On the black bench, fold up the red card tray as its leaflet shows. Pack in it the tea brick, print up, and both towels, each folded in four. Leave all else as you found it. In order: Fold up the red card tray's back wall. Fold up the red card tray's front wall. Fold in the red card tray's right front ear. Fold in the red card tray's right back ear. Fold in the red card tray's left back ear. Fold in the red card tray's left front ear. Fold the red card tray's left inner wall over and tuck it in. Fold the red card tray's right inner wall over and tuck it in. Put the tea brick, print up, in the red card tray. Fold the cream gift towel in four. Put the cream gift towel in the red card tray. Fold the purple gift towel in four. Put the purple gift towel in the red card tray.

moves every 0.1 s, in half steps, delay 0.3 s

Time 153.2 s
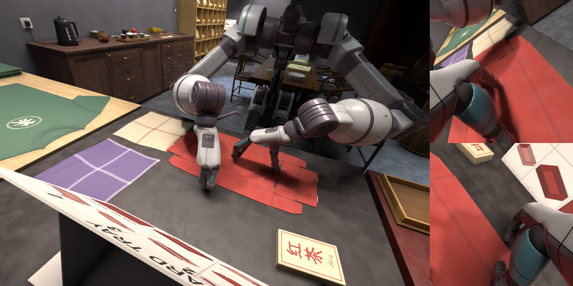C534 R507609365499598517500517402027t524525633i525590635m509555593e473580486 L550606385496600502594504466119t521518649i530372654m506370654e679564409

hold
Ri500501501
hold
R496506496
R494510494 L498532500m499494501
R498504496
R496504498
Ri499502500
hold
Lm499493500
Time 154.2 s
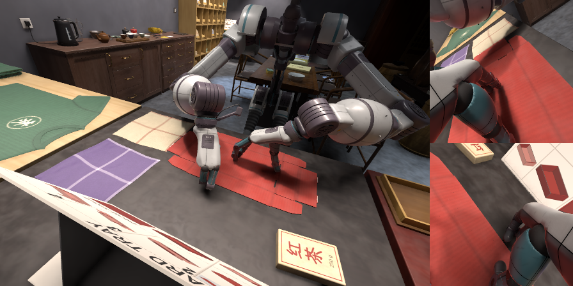C534 R507609365499599517500517401027t524525633i525591635m509555593e473581486 L550606385496600502594504466119t521518649i530372654m506370655e679564409

R498504496
hold
R498506496
Ri500499500
R498508500
R498508502
R500506502
R500508502i500500501
hold
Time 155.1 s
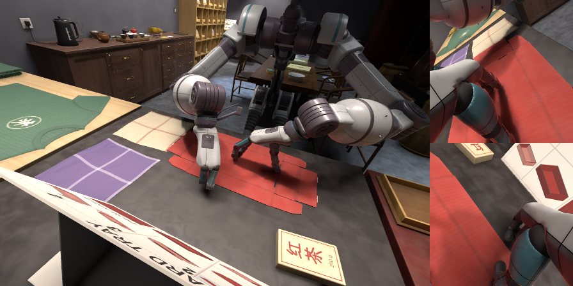C534 R507609365499599517500517401027t524525633i525591635m509555593e473581487 L550606385496600502594504466119t521518649i530372654m506370654e679564409

R498508502 Lm498493500
R498508502
R500508502
R500508502
R500508502
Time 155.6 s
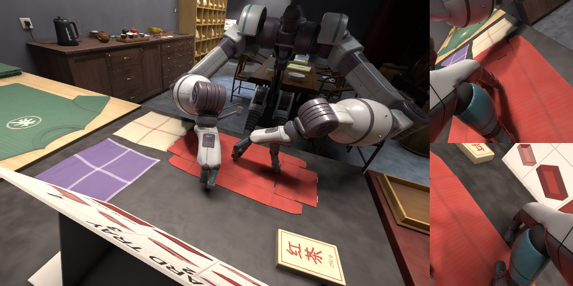C534 R507609366499599517500517401027t524525633i525591635m509555593e472581487 L550606385496600502594504466119t521518649i530372654m506370654e679564409

R500510504i500498500
R502510504
Ri500496500
Lt501500499
R500510502i501494499 Lm498493501
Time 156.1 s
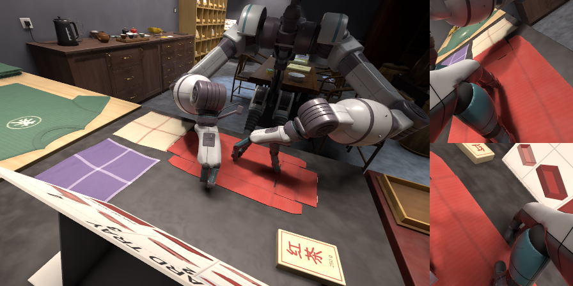C534 R507609367500599517500517401029t524525633i524594636m509555593e472581488 L550606385497600502594504465119t521518649i530372654m506370654e679564409

hold
Ri501493499
L498532500499500486500
R502508502i501492498
R502506502
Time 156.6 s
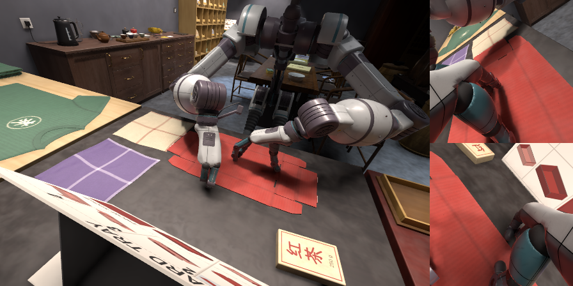C534 R507609367500599517500517401029t524525633i524594636m509555593e472581488 L550606385496600502594504465119t522517649i530372654m506369654e680565409

R502504502508498496500i501491498
R500500502514498495500i501490498 Lt500501500
R500498500520498491500i502489498
R500498498523498489500i502488497
R502498498523498489500
R502498500525498489500i502487496
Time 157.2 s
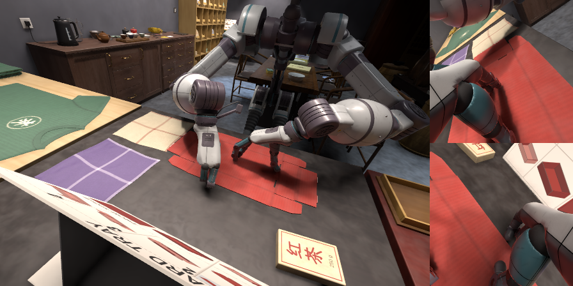C534 R507608367503597524500524403029t524525633i524595636m509555593e473579485 L550606385496600502594504465119t522517649i530372654m506369655e680564409

R502496500525498489500 Lt499501499
R502496498525498489500 L498532500
R504496498523498489500i502487496 Lm496495500
R504498500518498491500i502487496
R506500502512496495500i502487496
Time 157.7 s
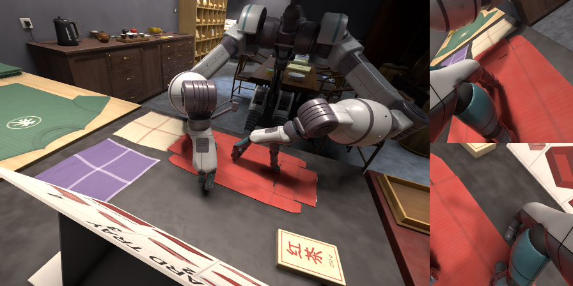C534 R507606367511590542502542409028t524525633i524593636m509555593e478574476 L550606385496600502594504465119t522517648i530372654m507368654e679564409

Ri502487496 Lm495496501
R508504504502496498500i502487496 Lt498501500
Lm495497501
hold
R508504504502496498500i502487497
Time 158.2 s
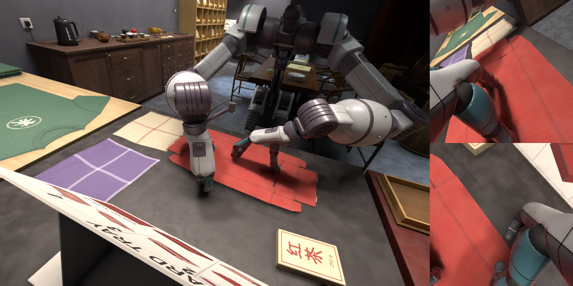C534 R507605367515586550504550413028t524525633i525592634m509555593e480571472 L550606385496600502593504465119t522518648i530372654m507368654e679564409

R506502504510496494500 Lm495497502
R506500502518496491500
R506498502523496489500 Lm494498502
R508496502525496489500i502489498
R508494504521496489500 Lm494499502
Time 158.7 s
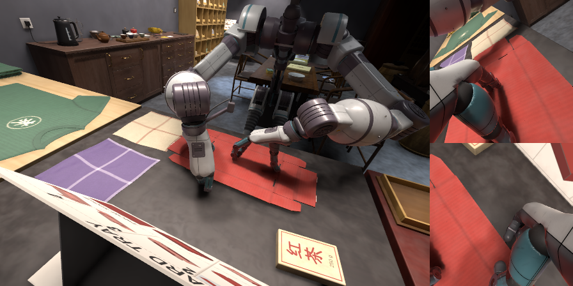C534 R507604367517582554505554416027t524525633i525590634m509555593e482569469 L550606386496600502593504464119t521518648i530372654m507368654e679564409

R510492506516496491500 Lm494500502
R510494508512496493500 Lm494500501
R510494508i501491499 Lm494501501
R502494504504498498500i499505502 Lt499500500m495502501
R498492502i498510502
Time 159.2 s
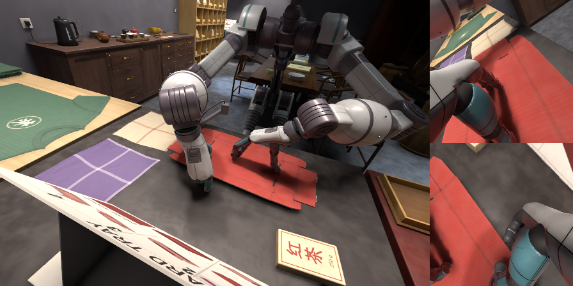C534 R508601368523572566510565425022t524525633i526581633m509555593e486563463 L550606386496600502593504464119t521518648i530372654m505367655e679565409

R502496506i498510502 Lt501500500m496503502
R504498510 L500532496m496504502
hold
Lt501500500m497505502
R498504496 L500532494
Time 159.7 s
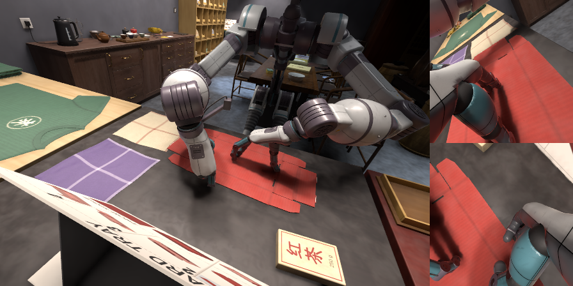C534 R509599371523571567511566426027t524525633i525590635m509555593e485564464 L550606386496600502593504464119t520518648i530372654m505367654e679565409

Lm497505502
Lt501500500m497506502
R498504494498500502500 L500526496t501500500
R498504492494500506500 L500512496m498506503
R499504488488500509500 L500496496t502500500m498507503
R499502488481500511500 L498482496t501499501
